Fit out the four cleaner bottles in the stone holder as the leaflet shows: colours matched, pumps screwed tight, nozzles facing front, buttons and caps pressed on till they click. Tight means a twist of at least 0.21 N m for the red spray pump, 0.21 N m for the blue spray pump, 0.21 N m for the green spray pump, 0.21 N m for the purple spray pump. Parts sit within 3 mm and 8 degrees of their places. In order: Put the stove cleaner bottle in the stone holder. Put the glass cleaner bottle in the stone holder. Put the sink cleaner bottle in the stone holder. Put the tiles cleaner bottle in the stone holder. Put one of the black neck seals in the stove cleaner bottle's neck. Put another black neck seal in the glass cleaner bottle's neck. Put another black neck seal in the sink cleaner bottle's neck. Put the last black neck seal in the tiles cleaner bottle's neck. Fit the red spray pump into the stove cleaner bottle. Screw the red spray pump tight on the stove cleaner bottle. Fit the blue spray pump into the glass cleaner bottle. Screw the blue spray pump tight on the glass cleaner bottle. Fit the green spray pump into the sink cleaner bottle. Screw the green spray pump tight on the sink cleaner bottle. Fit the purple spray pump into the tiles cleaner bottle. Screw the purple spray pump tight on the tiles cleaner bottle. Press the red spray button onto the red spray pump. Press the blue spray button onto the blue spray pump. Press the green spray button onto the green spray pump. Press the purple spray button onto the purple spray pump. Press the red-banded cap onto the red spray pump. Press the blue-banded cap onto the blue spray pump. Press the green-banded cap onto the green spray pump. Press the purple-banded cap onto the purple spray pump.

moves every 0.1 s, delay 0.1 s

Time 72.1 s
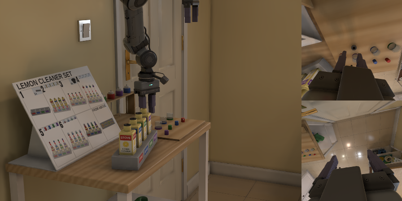C513 R550531841500600500543500590094e614429856 L494618700501600500576499565035e483499642

L500515503
hold
L500501500
hold
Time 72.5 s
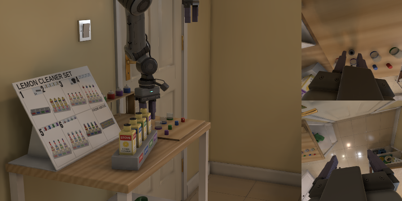C513 R550531841500600500543500590094e614429856 L494621701501600500576500565035e484501644

hold
L500507500e500502505
L500514500500500501500e501505508
L500514501
L500511500
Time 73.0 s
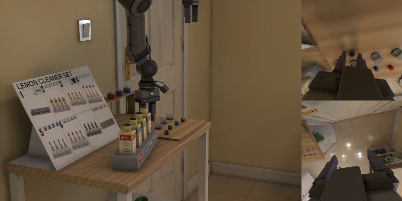C513 R550531841500600500543500590094e614429856 L494626701500600500576500565035e485503647

L500506499
hold
L500500500
L500500500500500500479
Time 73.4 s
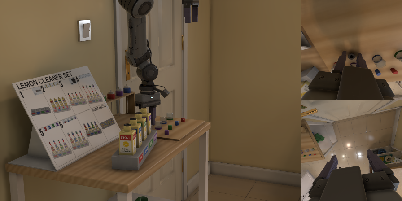C513 R550531841500600500543500590094e614429856 L494627701500600500576500565035e486504647

hold
hold
hold
hold
hold
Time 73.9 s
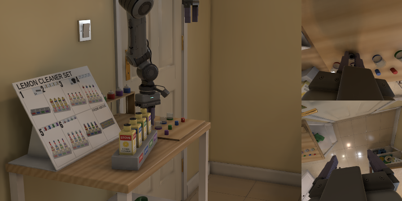C513 R550531841500600500543500590094e614429856 L494627701500600500576500565021e486504647

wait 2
L499490500500500500490
L499479500
L499467496
L500460492e491478480
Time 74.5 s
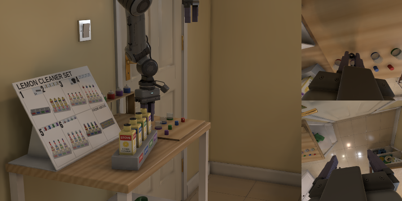C513 R550531841500600500543500590094e614429856 L494616700500600500576500565021e484500643

L499459483e493474474
L499461474e497473467
L499467464
L499473459
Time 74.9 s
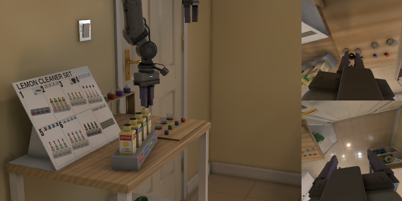C513 R550531841500600500543500590094e614429856 L493600687500600500576500565021e482488629

L499478456
L498482454
L498485453
L498486453
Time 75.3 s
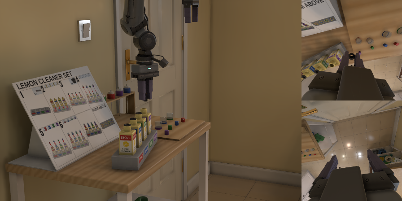C513 R550531841500600500543500590094e614429856 L491592667500600500576500565021e489476610

L498490456
L499494461
L499501472
L499507483
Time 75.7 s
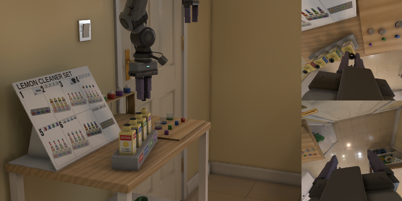C513 R550532841500600500544500590094e614429856 L490591652500600500576500565021e498468599

L499506493
hold
L500500500
hold
L500502500
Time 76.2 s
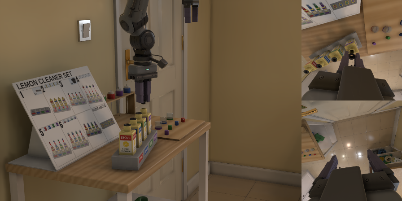C513 R550531841500600500543500590094e614429856 L490592651500600500576500565021e498468598

L500507501
L500511501
L500511500e494504506
L500508500
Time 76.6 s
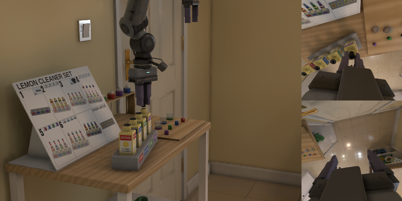C513 R550532841500600500543500590094e614429856 L490596651500600500576500565021e496470600

L500506501
L501506500
hold
hold
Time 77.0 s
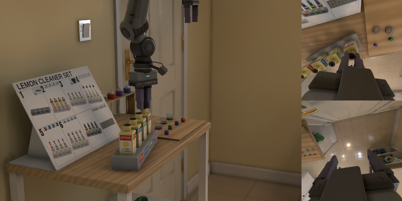C513 R550531841500600500543500590094e614429856 L490598651500600500576500565021e496471601

L500500500
hold
L500500500500500500510
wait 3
L500499501
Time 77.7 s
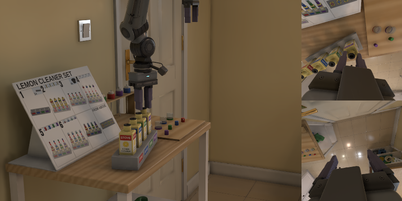C513 R550531841500600500543500590094e614429856 L490598651500600500576500565031e496471601

L498490504
L494481509
L488478521
L483479533500500500512
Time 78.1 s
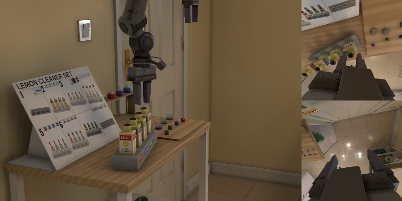C513 R550532841500600500543500590094e614429856 L488591656500600500576500565031e495470602

L479483542
L477487544
L476491545
L475493545e473508538
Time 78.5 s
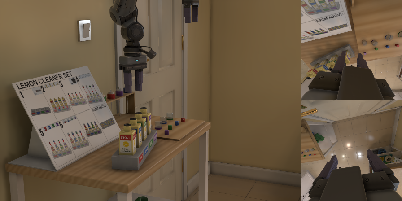C513 R550531841500600500543500590094e614429856 L478585675500600500576500565043e485474614

L476495545
L476495545
L477497546
L476498546500500500500
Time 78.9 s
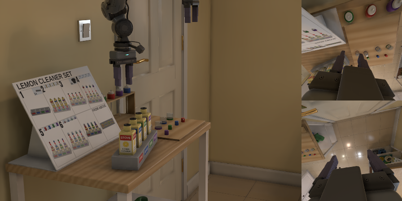C513 R550532841500600500543500590094e614429856 L468583696500600500576500565043e476477632

L476501546
L476505545
L479511541e492507546
L482517534
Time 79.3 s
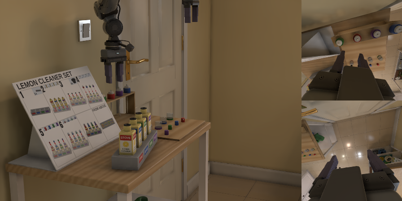C513 R550531841500600500543500590094e614429856 L459586715500600500576500565043e471481652

L488519521
L495517509
L499510502
L500503501
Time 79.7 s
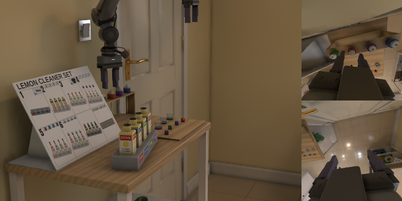C513 R550531841500600500543500590094e614429856 L456592722500600500576500565043e472485661

hold
hold
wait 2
L500507500
L500514500
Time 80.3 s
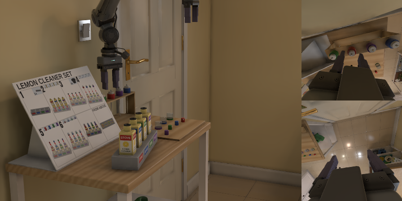C513 R550531841500600500543500590094e614429856 L455593722500600500576500565043e472485661

L501518500
L501518500
L501515500
L500510500
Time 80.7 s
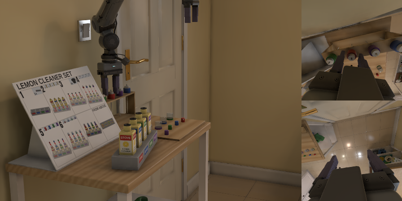C513 R550531841500600500543500590094e614429856 L456601722500600500576500565043e474489664

L500505499
L501502500
hold
L499500500500500500470
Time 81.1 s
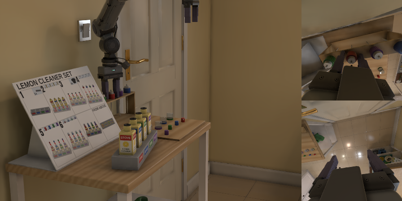C513 R550531841500600500543500590094e614429856 L456602722500600500576500565043e475490664

hold
L500500500
hold
hold
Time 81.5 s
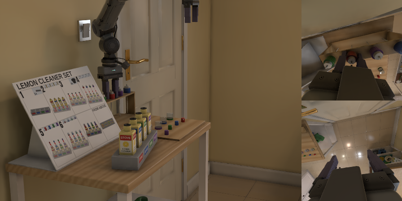C513 R550531841500600500543500590094e614429856 L456602721500600500576500565030e475490664

hold
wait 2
L500489500
L500476500
L499462500e491479488
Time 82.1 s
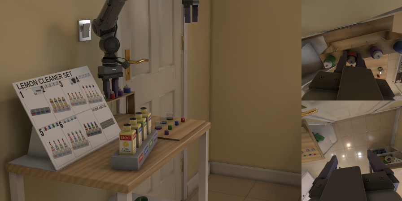C513 R550531841500600500543500590094e614429856 L456597722500600500576500565030e474488662

L500454500e490475487
L500449499e491474486
L501450495500498499500
L503457482500493499500
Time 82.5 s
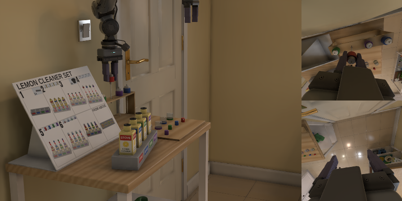C513 R550531841500600500543500590094e614429856 L456579721500600500576500565030e470477655

L506466467499489499500e500477464
L509479456499486500500e504477458
L511489451500483500500e511486453
L512497448500482499500e517492450
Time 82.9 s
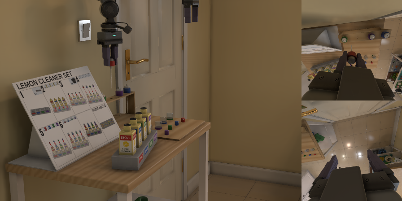C513 R550531841500600500543500590094e614429856 L459565703499600500560500580030e471468637

L511501447500482499500
L510502448500482499500
L511502448500482500500
L511501449500482500500
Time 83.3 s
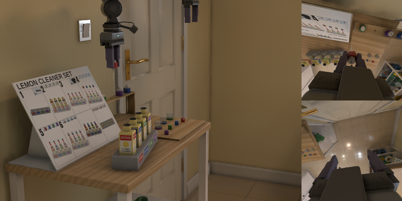C513 R550531841500600500543500590094e614429856 L462566683500600500539500592030e481466616

L511501449500483500500
L510501449500483500500
L510502448500482500500
L511502448500482500500
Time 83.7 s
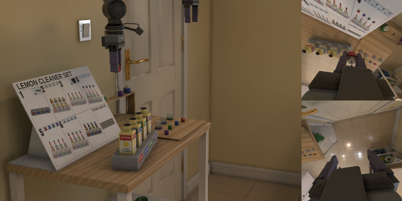C513 R550531841500600500543500590094e614429856 L467566657500600500509500600030e495461599

L511501448500483500500
L510501448500482500500
L510501449500482500500
L511501449500482500500
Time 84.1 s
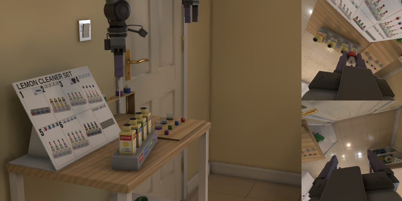C513 R550531841500600500543500590094e614429856 L471567637500600500485500599030e510454588

L511501448500482500500
L510501448500483500500
L510502449500483500500
L510502452500483500500e522492493
